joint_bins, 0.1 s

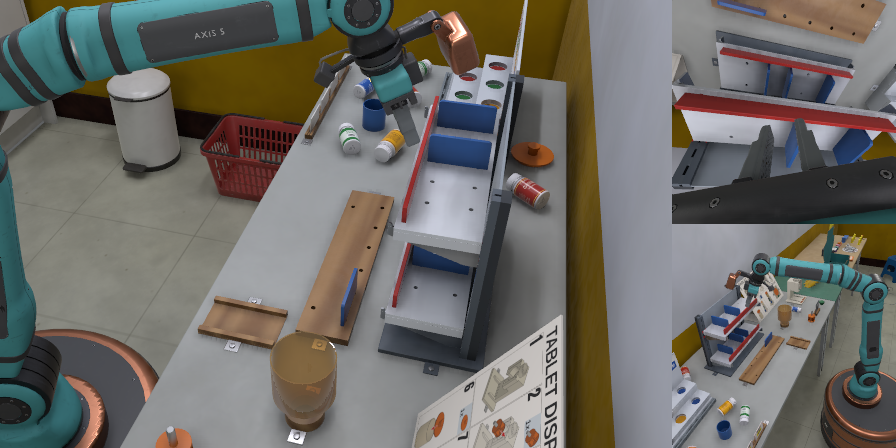R joints -28 4 78 -1 76 -3, 689 328 323, 34 16 -93, -51 86 -4, 26. Base. Camera 890 -531 868, -26 72 -64, 93 36 2

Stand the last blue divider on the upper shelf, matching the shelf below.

131 124 137 134 124 109 60 128 128 128
